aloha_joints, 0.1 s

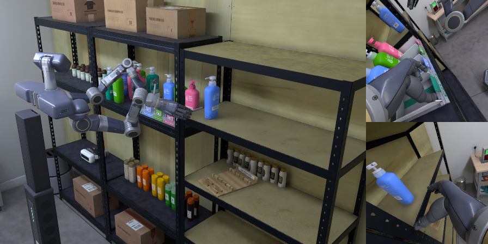R joints 15 75 38 100 -22 -93 39, 502 -551 487, 88 4 -48, 4 -100 0, 96, tips 15 -12 123, 21 106 124, 4 106 126, -12 106 122, -28 105 102. L joints -8 91 -17 37 57 -107 -51, 583 -31 402, 0 0 -100, -2 100 0, 47, tips 15 -4 124, 15 -89 126, 6 -44 74, -10 -40 66, -21 -39 60. Torso joints 830. Base. Camera -722 -1919 1139, 62 69 -37, 74 -67 0
[-0.141, 1.595, -0.298, 0.647, 1.000, -1.865, -0.892, 0.49, 0.015, -0.004, 0.124, 0.015, -0.089, 0.126, 0.006, -0.044, 0.074, -0.010, -0.040, 0.066, -0.021, -0.039, 0.060, 0.259, 1.309, 0.671, 1.744, -0.390, -1.618, 0.674, 1.00, 0.015, -0.012, 0.123, 0.021, 0.106, 0.124, 0.004, 0.106, 0.126, -0.012, 0.106, 0.122, -0.028, 0.105, 0.102, 0.830, 0.000, 0.000, 0.000]

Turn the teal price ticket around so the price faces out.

[-0.141, 1.585, -0.298, 0.656, 0.998, -1.862, -0.891, 0.49, 0.015, -0.004, 0.124, 0.015, -0.089, 0.126, 0.006, -0.044, 0.074, -0.011, -0.040, 0.066, -0.021, -0.039, 0.060, 0.258, 1.308, 0.670, 1.744, -0.390, -1.617, 0.674, 1.00, 0.015, -0.012, 0.123, 0.021, 0.106, 0.124, 0.004, 0.106, 0.126, -0.013, 0.107, 0.122, -0.028, 0.105, 0.101, 0.830, 0.000, 0.000, 0.000]
